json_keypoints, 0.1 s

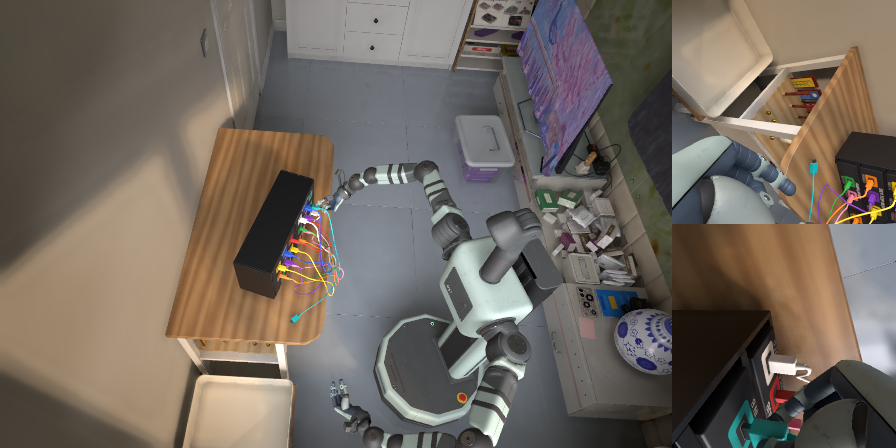R 440 -606 110, 100 7 0, -1 15 -99, 2, tips 10 28 104, 13 48 106, 6 37 53, -8 36 48. L 556 135 187, -1 -98 18, -50 16 85, 15, tips 12 -20 105, 13 -59 106, 6 -37 62, -8 -34 55. Base. Camera 734 459 1658, -19 -52 -83, -96 26 5
{"right": {"points": [319.8, -614.4, 110.8, 439.7, -607.6, 121.3, 439.4, -604.2, 99.6], "thumb": [9.7, 28.3, 104.1], "index": [13.2, 48.3, 105.9], "middle": [5.5, 37.4, 53.2], "ring": [-8.1, 35.9, 47.6]}, "left": {"points": [557.2, 252.7, 166.0, 547.5, 137.3, 202.1, 565.0, 131.8, 172.0], "thumb": [12.1, -19.9, 104.8], "index": [13.1, -58.9, 105.8], "middle": [5.7, -36.7, 62.1], "ring": [-8.5, -33.7, 55.4]}, "base": [0.0, 0.0, 0.000]}

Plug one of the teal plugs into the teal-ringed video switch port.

{"right": {"points": [322.8, -614.6, 107.3, 442.4, -608.0, 119.8, 442.5, -604.3, 99.7], "thumb": [13.5, 41.0, 100.2], "index": [15.2, 34.7, 101.0], "middle": [5.5, 37.3, 53.0]}, "left": {"points": [557.5, 253.2, 165.5, 547.8, 137.9, 201.9, 565.4, 132.3, 171.6], "thumb": [12.0, -20.0, 104.8], "middle": [5.7, -36.8, 62.7], "ring": [-8.5, -33.7, 55.5]}}
